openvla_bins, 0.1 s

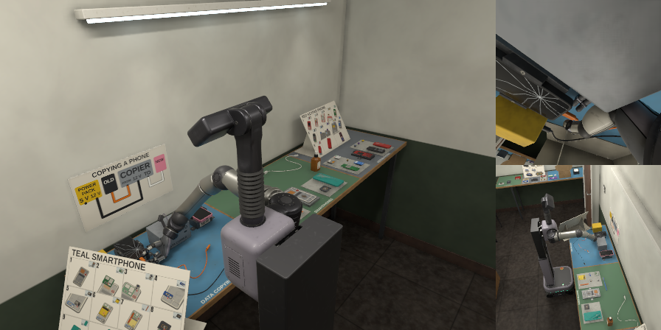R -399 365 1288, -78 37 -51, 21 92 34, 26, tips 12 20 104, 20 59 105, 5 58 105, -8 34 56. Base. Camera 917, -5 -90 -44

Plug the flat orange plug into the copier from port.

137 129 124 128 128 128 82 128 128 128 128 128 128 128 128 128 128 128 128 128 128 128
